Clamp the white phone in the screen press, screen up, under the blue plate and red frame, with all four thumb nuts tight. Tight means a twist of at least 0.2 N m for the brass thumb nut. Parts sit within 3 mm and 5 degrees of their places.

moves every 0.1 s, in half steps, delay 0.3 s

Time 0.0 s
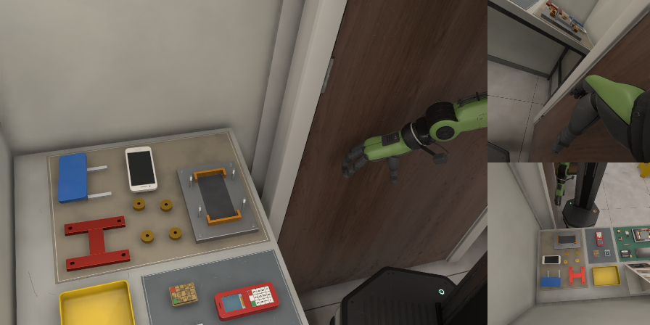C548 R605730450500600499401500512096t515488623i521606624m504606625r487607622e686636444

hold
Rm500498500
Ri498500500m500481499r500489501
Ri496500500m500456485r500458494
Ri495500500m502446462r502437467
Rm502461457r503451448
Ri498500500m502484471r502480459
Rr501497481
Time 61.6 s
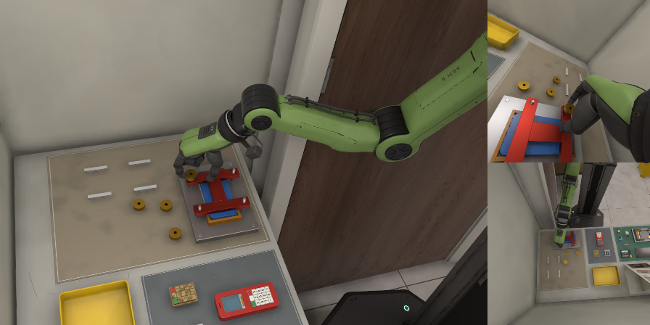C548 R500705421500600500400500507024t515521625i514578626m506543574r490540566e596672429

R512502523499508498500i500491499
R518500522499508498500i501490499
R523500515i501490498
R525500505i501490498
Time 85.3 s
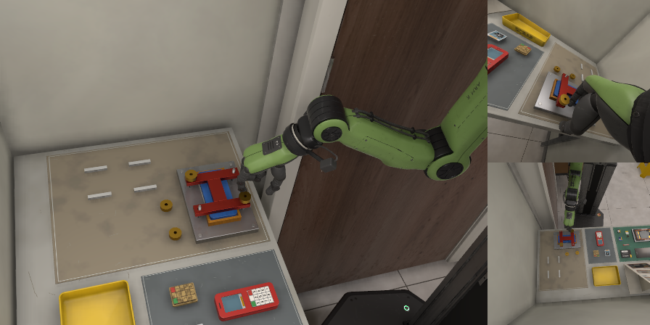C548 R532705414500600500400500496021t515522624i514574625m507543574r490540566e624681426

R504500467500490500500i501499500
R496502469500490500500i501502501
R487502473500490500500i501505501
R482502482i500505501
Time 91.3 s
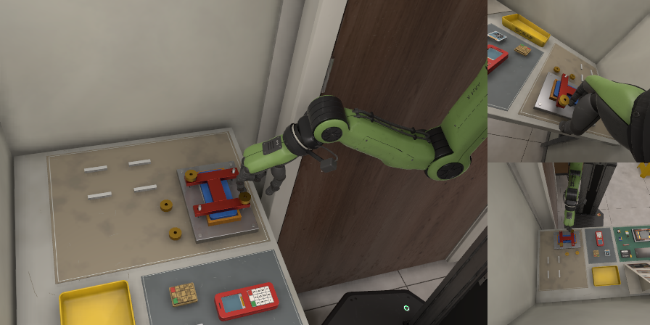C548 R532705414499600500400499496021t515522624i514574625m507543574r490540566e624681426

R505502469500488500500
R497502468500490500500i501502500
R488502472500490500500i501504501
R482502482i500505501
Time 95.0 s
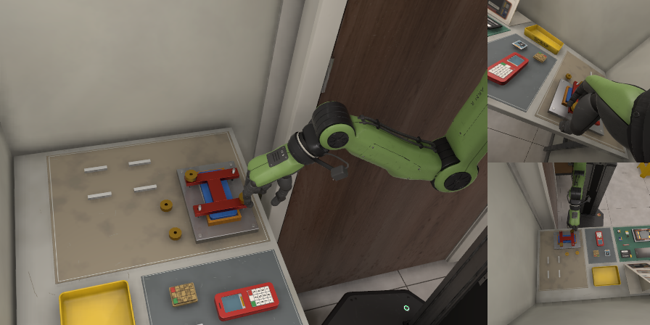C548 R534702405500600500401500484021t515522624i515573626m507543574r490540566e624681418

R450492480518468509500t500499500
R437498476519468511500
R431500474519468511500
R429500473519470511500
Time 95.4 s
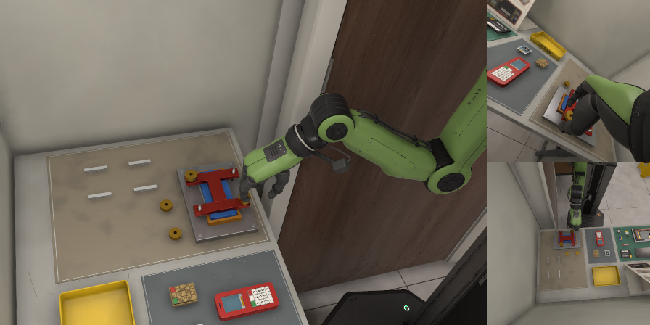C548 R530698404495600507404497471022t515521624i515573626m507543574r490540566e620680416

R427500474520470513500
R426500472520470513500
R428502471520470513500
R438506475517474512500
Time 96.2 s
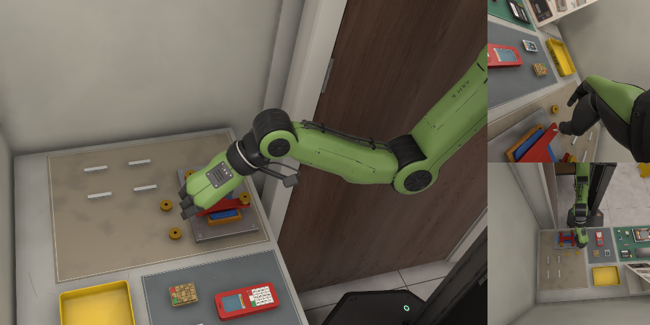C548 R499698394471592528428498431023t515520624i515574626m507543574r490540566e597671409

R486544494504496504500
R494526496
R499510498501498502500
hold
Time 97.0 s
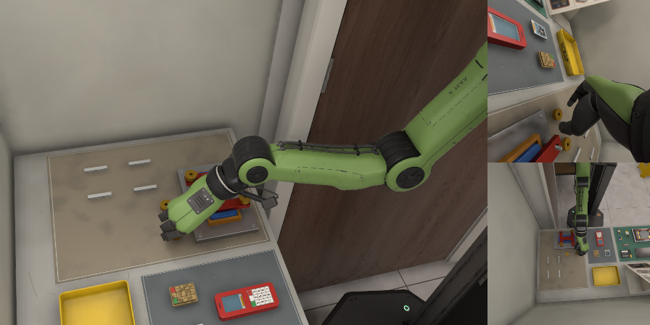C548 R492710392465588531433500426023t515520624i515574626m507543574r490540566e594670408

R500530500500502500500
R500526500t500504500i500495500
R500518500t500505500i500494500
R502510499i500494500
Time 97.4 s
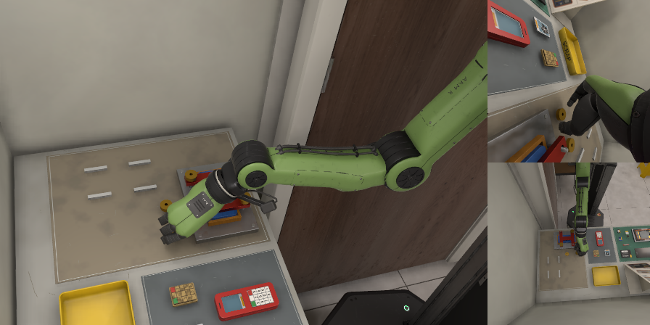C548 R492713392465588532433500426023t515520624i515574626m507543574r490540566e594670408

Rt500504500i500494500
Rt500503500i500494500
Rt500503500i500494500
Rt500504500i501493499
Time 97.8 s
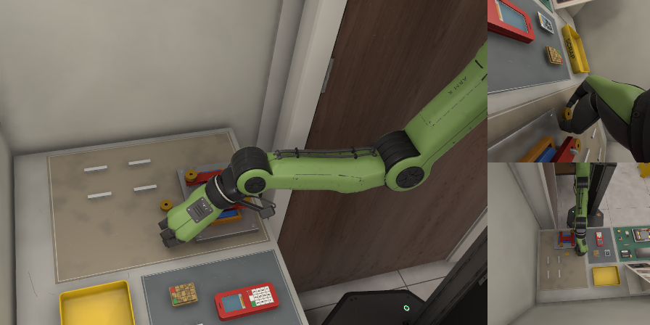C548 R492716392465588532432500426014t515526624i515567626m507543574r490540566e595670409

Rt500501500i501496499
Rt500506499i501492498m500500499r500500499
Rt501512497i502488496m500500497r500500497
R500496500i502487496
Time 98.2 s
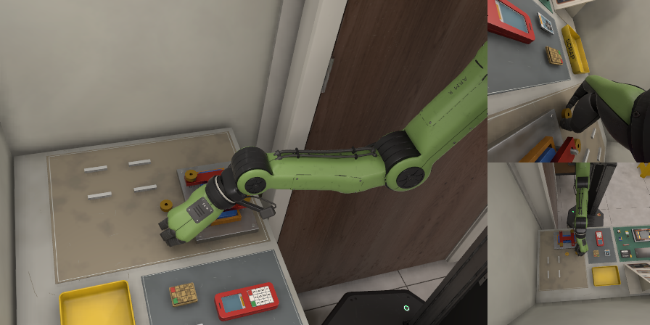C548 R492716391465588532432500426011t515527625i515563626m507543574r490540566e595670409

R500488500t501508498i501492498m500500497r500500497
R502466504500500500500t501506498i501494498m500500497r500500497
R505444506m500500497
R513430513m500500497r500501497
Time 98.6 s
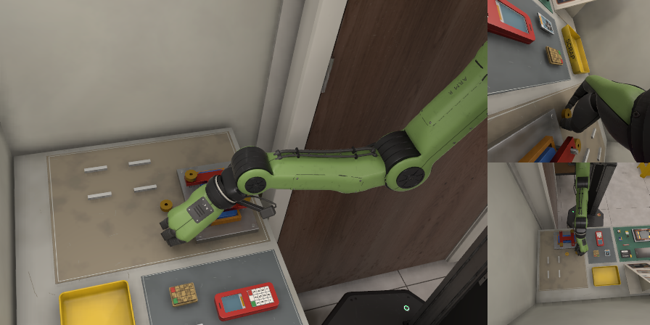C548 R492715392465588532433500426010t515528624i515562626m507543571r490540563e595670409

R523430520500502500500m500500497
R537454533500506500500t501507499m500500497
R543480541500508500500t501509498i501492498r500501498
R538504537501508497500t501510498i501491498m500501498
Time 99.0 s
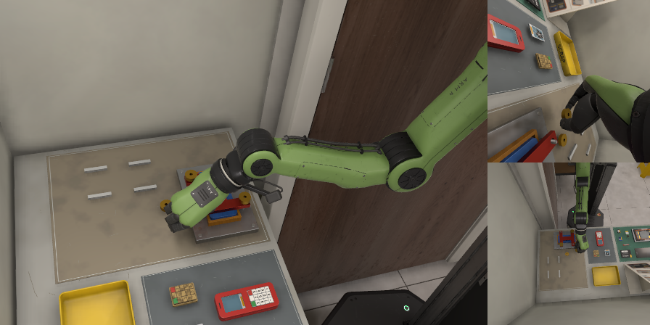C548 R495702394465588532432500426010t515527624i516562625m507543567r490541559e597671409

R523512524t501512497i501489497m500501498r500501498
R511514513500504500500t501507498i501494498r500501499
R505508506500502500500t501506499
R502502504r500500501
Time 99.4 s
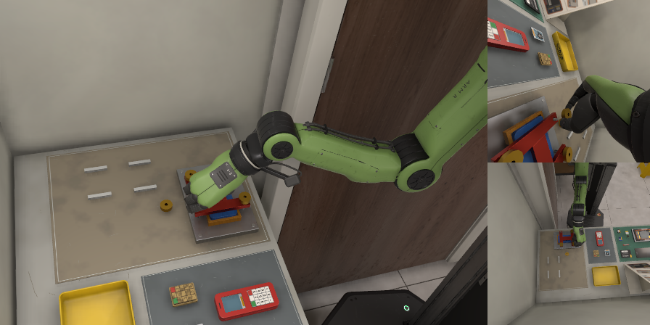C548 R502700401467588533429500430010t515528624i515562626m507544565r490542557e602674412

R501502502m499500501
hold
hold
hold
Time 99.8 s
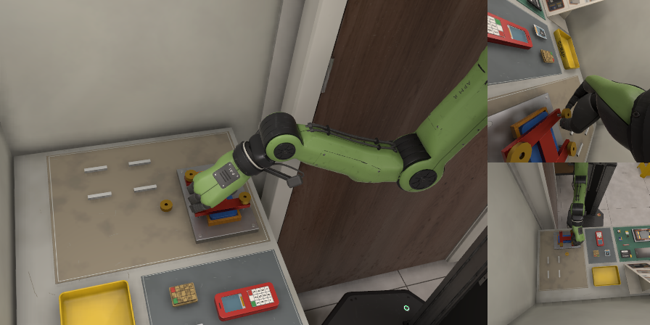C548 R503702402468588534428500430011t516527624i516562625m507544564r490543557e604675413

R500502500
R500506500
R498508501
R500510500
R499508498
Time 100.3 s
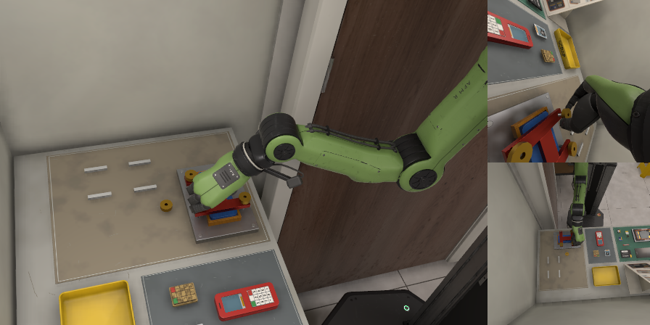C548 R503703402468588534428500430011t516527624i516562625m506544565r490542557e604675413

R500508500
R500506500
Ri500495499
hold
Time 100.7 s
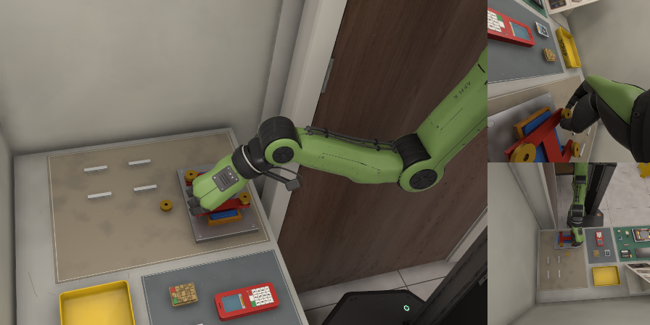C548 R503705402468588534428500430011t515527624i516562625m506544565r490542557e604675413

Rt501508498i500493498
R500502500497502499500t502510497i502490497m500500499r500500499
R498500501492510493500t502511497i502489497
R496500502484520486500t502513497i502488497m500501499
R495500503479526484500t502511497i501489497m500501499r500501499
R495500503479530484500t502510498i501491498
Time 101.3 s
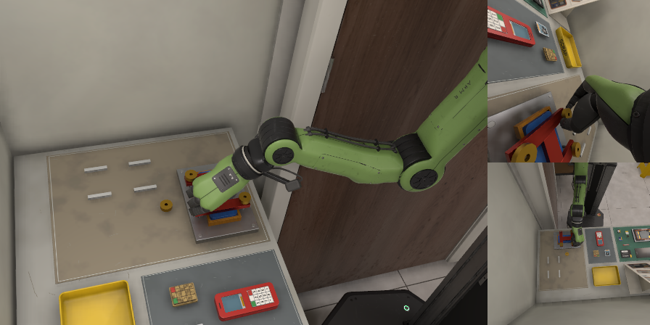C548 R503705402468589534428500431010t515528624i515562625m506544565r490542557e604675413

R496500504479530486500t503511497i502490497
R496500504479530488500t503513497i502488496
R497500504479530490500t503511497i501489496
R497500504479532490500t503513497i501488496
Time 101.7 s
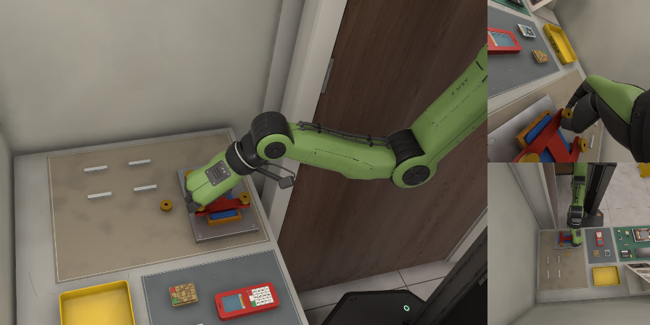C548 R503705402483595526417500444011t515528624i515562626m506545563r490543556e600674414

R498500505479532493500t503514496i502487496
R498500505479532495500t502510498i501491498
R498500505479532495500t502506499i500495499
R500502504480532496500m500499501r500499501
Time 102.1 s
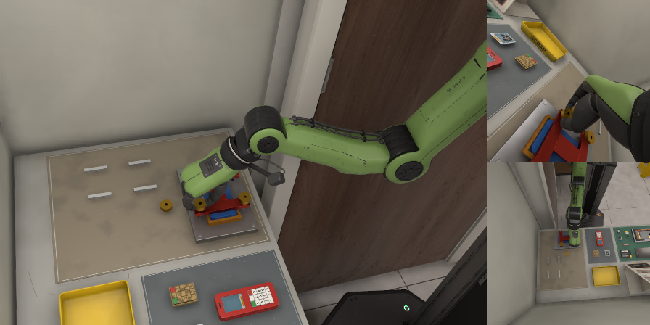C548 R502705402495599513407500464010t515528624i515562625m506545563r490543556e597672416

R500502504479532497500
R500502504479532499500m500499501
R501502506478532500500t502507498i501492498m500500501
R503502505479532502500t502509498i501491498m500501500
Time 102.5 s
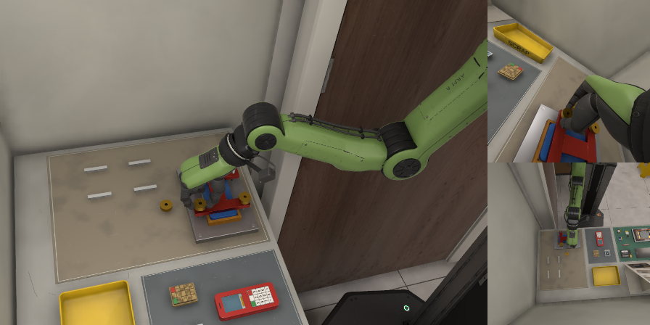C548 R502705403500600499401500487011t515528624i515563626m506545563r490543556e597672417

R503502505477530503500t502510498i501489497m500501499
R503502505478530504500t502511497i502487496r500501499
R503502505476530505500t502512497i502486496
R503502505479528506500t502510498i502489497
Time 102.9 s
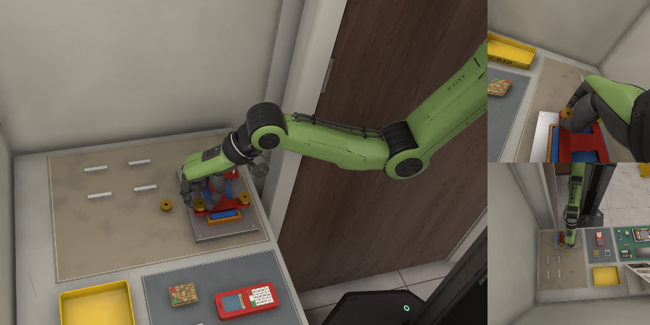C548 R502705403497598481401500513010t515528624i515563626m506545564r490542557e600674419

Rt500503499i500496499r500499500
Rt500499500i500501500r500499501
R500500500502498499500t500498500i500502500
R499500498505494497500t500497500i500503500
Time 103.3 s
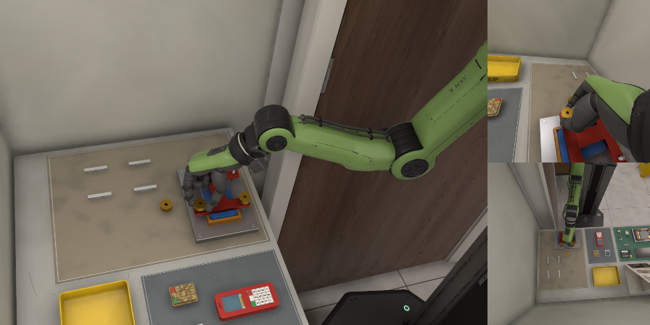C548 R502705403489594468405500532010t516529624i515563626m506545563r490543556e603676421

R500500496513484498500t500496500i500504500
R500498496520474499500t500494500i500508499m500498504r500499504
R500498496523470497500t500497500m500499503r500498506
R500498496525468496500i500504500m500498507r500498506
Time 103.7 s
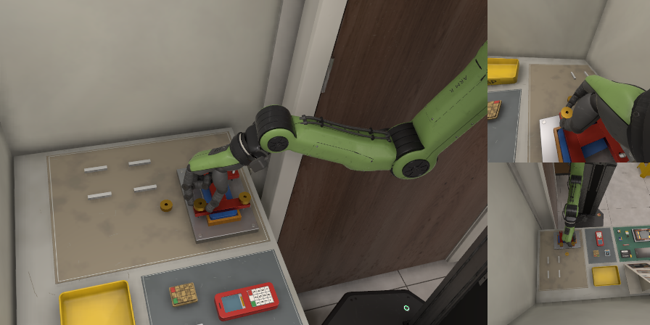C548 R503705403490594468405500532014t516526624i515565626m506545563r490542557e603676421

R502500495523468497500m500500506r500499505
R502500495523468497500m500500506
R502500495523468497500i500499500m500501504r500500502
R502500495521470498500
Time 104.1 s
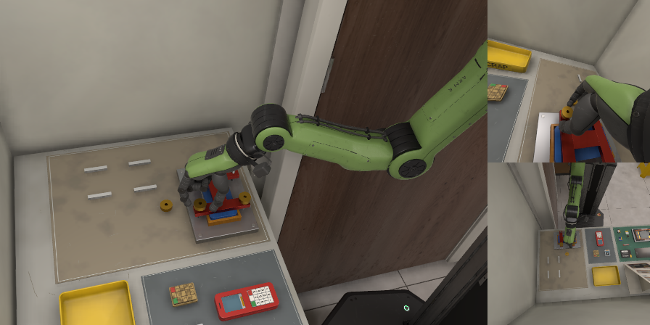C548 R503705403496598482401498512021t516522624i515573625m506543567r490540562e600674419

R513500498513480500500
R521498501
R519500502
hold
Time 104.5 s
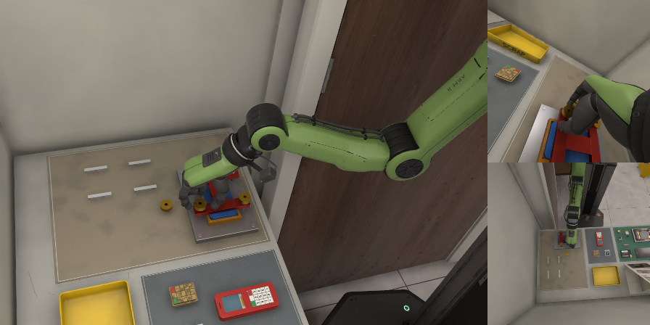C548 R504705403500600499401500486021t516522624i515573626m506544574r490540566e598673418

Ri500493499
Ri500491499
R504500503499502498500i500490498
R504500512499504498500i501489498
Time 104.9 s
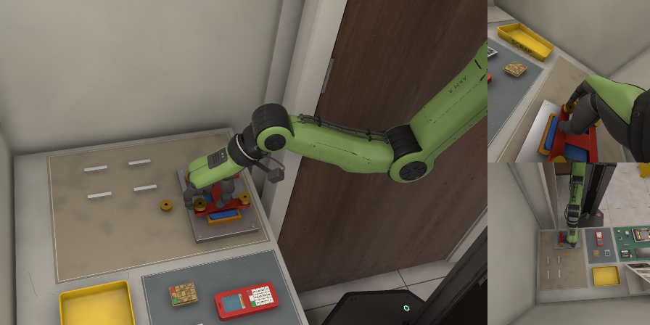C548 R506705403499600500401499485024t516522624i515578626m506544574r490540566e600674418

R504500522499508498500i501488498
R512500525500508500500i501487498
R520500522500506500500i501487499
R525500510
R525500501i502490499
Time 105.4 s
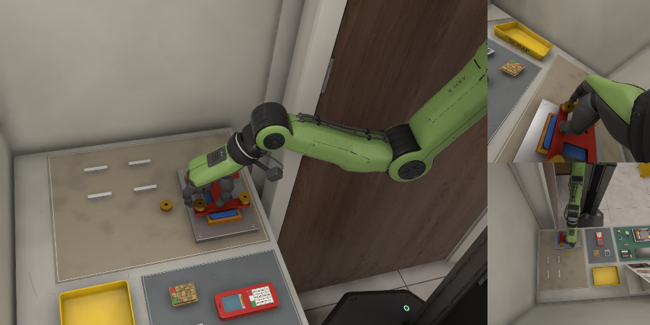C548 R506705405500600500401500487023t516522624i515577625m506544574r490540566e600674419

R521500489500498500500i501494499
R517502480500494500500i501498500
R510500475500492500500i500505501
R506502472499490498500i500507501
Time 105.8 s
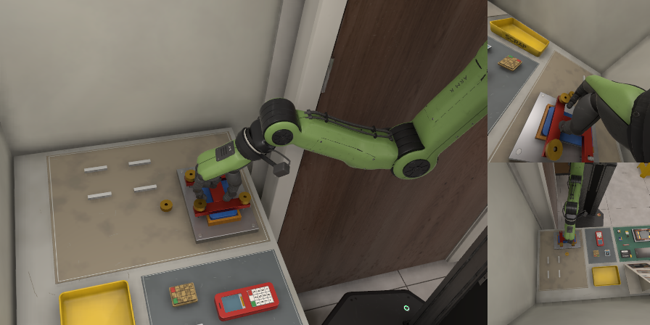C548 R510705408500600500401500490018t516522624i515566625m506544574r490540566e604676421

R499502471499490498500t499499500i499509501
R491502473500492500500i499509501
R481500480500494500500i499509501
R478500491i500507501
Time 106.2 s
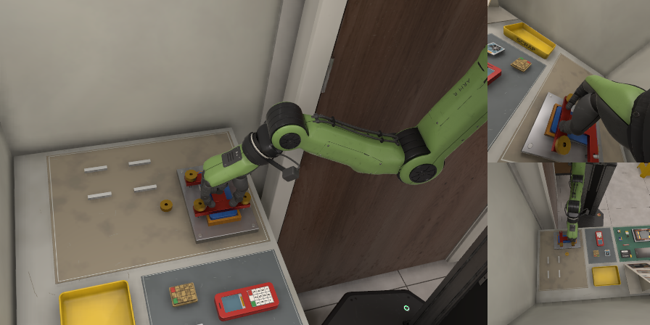C548 R513705404500600500401500485017t516522624i516564624m506544574r490540566e606677418

R478500500500502500500
R479500508500504500500
R483498515500506500500i499501500
R489500523500508500500i499499500
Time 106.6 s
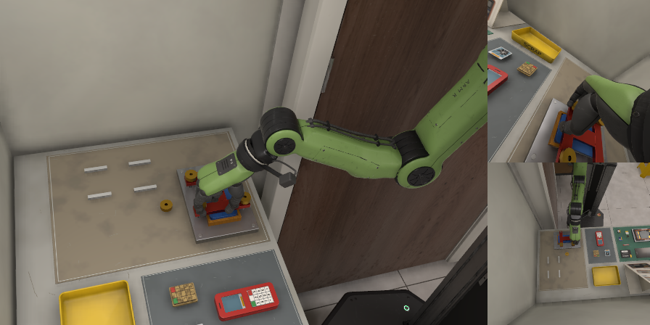C548 R510705400500600500402500480022t515521624i515573625m506544574r490540566e603675415

R495500529500510500500
R502500530500510500500i499496499
R511500526500508500500i499494499
R519502520500506500500i500492499
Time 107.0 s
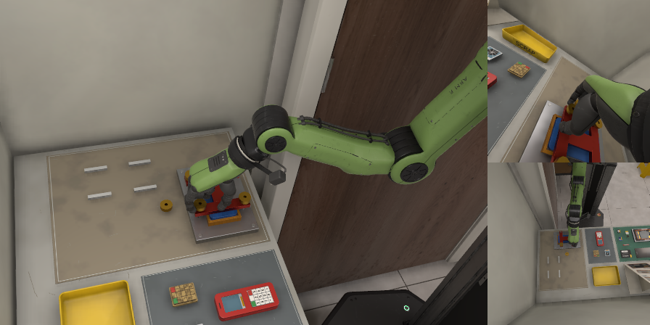C548 R506705402500600500401500484025t515521624i515578626m506544574r490540566e600674417

R522500509i501493499
R523500502i501493499
R520498490500496500500i501495500
R518500482500492500500
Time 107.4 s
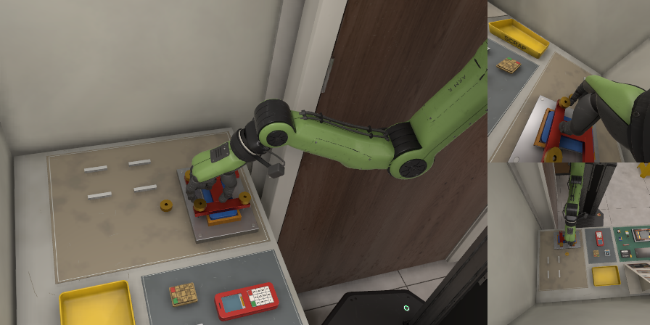C548 R508705407500600500401500490024t515521624i514576625m506544574r490540566e602675420

R513500473500490500500
R506502468500490500500i501499500
R497502466499490498500i501502500
R489502470499490498500i500505501
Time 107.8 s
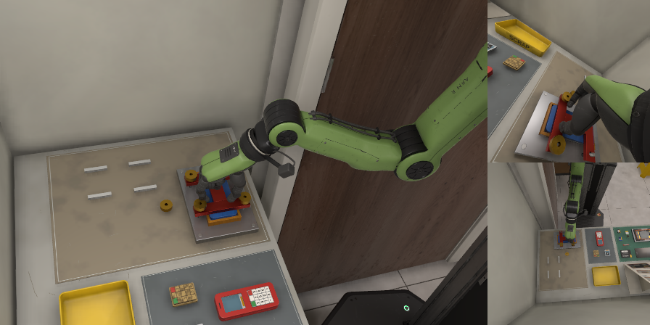C548 R512705406499600500401499487020t515521624i515568625m506544574r490540566e606677419

R483502479i500506501
R480500492
R479498499500500500500i499503500
R479498506500502500500
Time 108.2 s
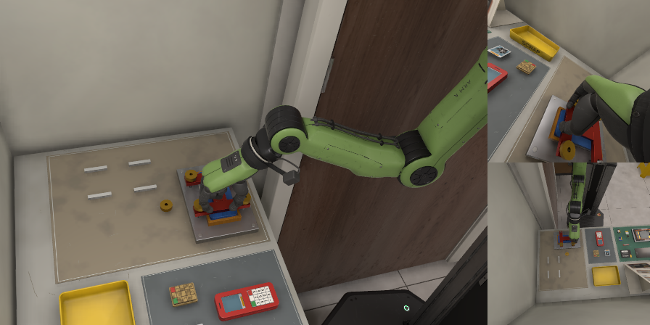C548 R512705400500600500402500481021t515521624i516570625m506544574r490540566e604676416

R483500515500506500500
R488500526500508500500
R494500532501510502500
R500502536500510500500
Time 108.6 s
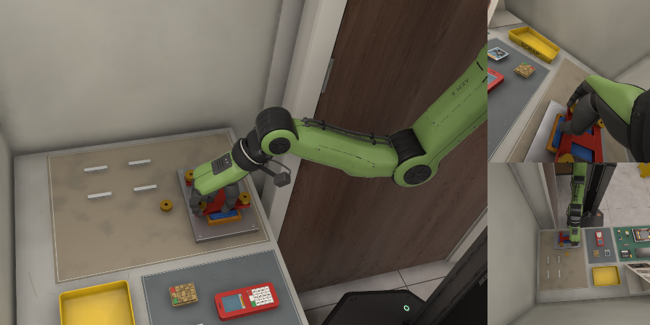C548 R508705400500600500402500481021t515521624i516571625m506544574r490540566e601674416

R511502530500508500500i499495500
R520500522500506500500i499494499
R525500510i500493499
R523500502
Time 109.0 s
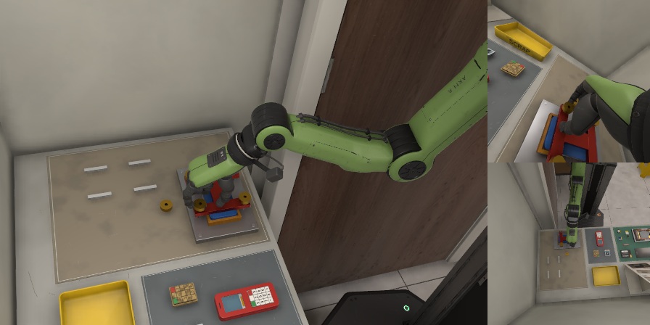C548 R506705405500600500401500487025t515521624i515578626m506544574r490540566e600674419

R521500492500496500500i501494500
R518500482500494500500i501497500
R512500474499492498500
R506502468499490498500i501500500
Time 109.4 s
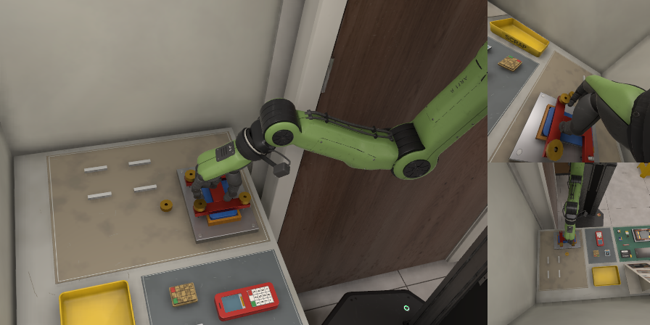C548 R510705408500600500400500490022t515521624i514572625m506544574r490540566e604676421

R497502468500490500500i501503501
R490502471500490500500i500506501
R481502480i500507501
R479502490
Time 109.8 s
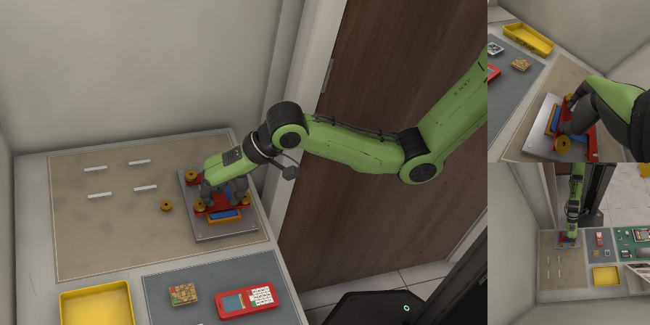C548 R513705404500600500401500485019t515521624i515566624m506544574r490540566e606677418

R479500499
R480498505500502500500i499501500
R483498515500506500500i499501500
R487500524500508500500
